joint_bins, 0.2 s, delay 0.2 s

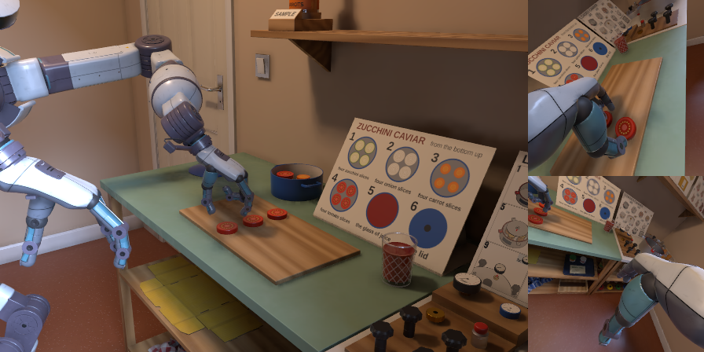R joints 50 135 -39 135 85 -17 40, 491 -490 186, 0 0 -100, 100 0 0, 119, tips 21 -14 152, 30 130 154, 6 130 155. L joints 134 30 -110 111 54 -60 80, 735 -42 67, 1 0 -100, -96 28 -1, 42, tips 22 -15 148, 22 -100 149, 9 -54 93. Torso joints 332. Base. Camera 731 -1199 543, 8 95 -32, 100 -9 0

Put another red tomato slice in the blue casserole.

128 128 128 128 128 128 128 255 128 128 128 128 128 128 128 128 128 128 128 128 128 128 128 128 88 128 128 128 128 128 128 128 128 128 128 128 128 128
